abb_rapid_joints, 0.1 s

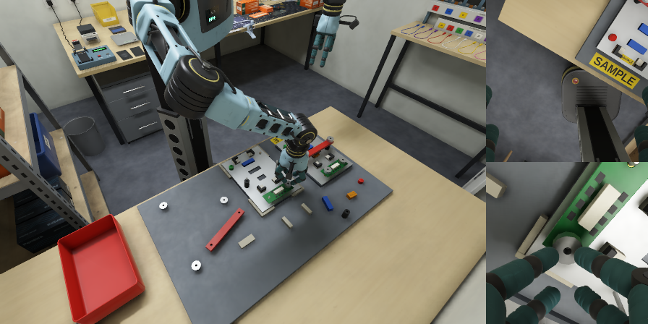R joints 74 41 -111 83 84 -55 -142, 476 -211 74, -1 8 -100, -99 -11 1, 11, tips 18 -14 131, 19 13 130, -19 14 131, -19 -14 131. L joints 96 52 -97 113 -87 87 -29, 436 183 315, 0 0 -100, 0 -100 0, 112, tips 19 66 131, 19 -66 131, -19 -66 131, -19 66 131. Torso joints 867. Base. Camera 550 -733 716, -29 60 -75, 91 42 -1
T_ROB_R: MoveAbsJ [73.7,40.8,-111.0,82.7,84.5,-54.6,-141.6], vmax, fine, tool0;
T_ROB_R: g_MoveTo 10.9;
T_ROB_R: Set_thumb [18.1,-13.7,131.5];
T_ROB_R: Set_index [18.6,13.4,130.4];
T_ROB_R: Set_middle [-18.6,14.0,131.2];
T_ROB_R: Set_ring [-18.6,-13.5,131.0];
T_ROB_L: MoveAbsJ [96.0,52.0,-96.7,113.2,-87.4,86.8,-29.0], vmax, fine, tool0;
T_ROB_L: g_MoveTo 111.7;
T_ROB_L: Set_thumb [18.6,66.1,131.0];
T_ROB_L: Set_index [18.6,-66.2,131.0];
T_ROB_L: Set_middle [-18.6,-66.2,131.0];
T_ROB_L: Set_ring [-18.6,66.2,131.0];
Set_torso [867.1];
Set_base [0.0,0.0,0.0];

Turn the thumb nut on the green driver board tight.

T_ROB_R: MoveAbsJ [73.4,41.0,-111.0,82.8,81.1,-52.6,-102.6], vmax, fine, tool0;
T_ROB_R: g_MoveTo 11.4;
T_ROB_R: Set_thumb [19.1,-13.7,130.5];
T_ROB_R: Set_index [18.6,13.8,130.5];
T_ROB_R: Set_middle [-18.6,13.9,131.3];
T_ROB_R: Set_ring [-18.6,-13.6,131.0];
T_ROB_L: MoveAbsJ [96.0,51.9,-96.6,113.1,-87.3,86.8,-29.0], vmax, fine, tool0;
